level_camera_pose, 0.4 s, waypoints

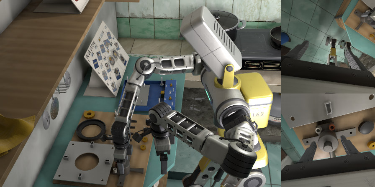R -137 1285 1167, 0 100 -1, 17 1 99, 72. L 25 1017 947, 0 100 0, -11 0 99, 110. Base. Camera 1338, -3 61 79, 100 5 0
R466821542500600499517501599072 L506754487500600500489500599110 B500500500

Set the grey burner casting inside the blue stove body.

R466824542500600499517501599072
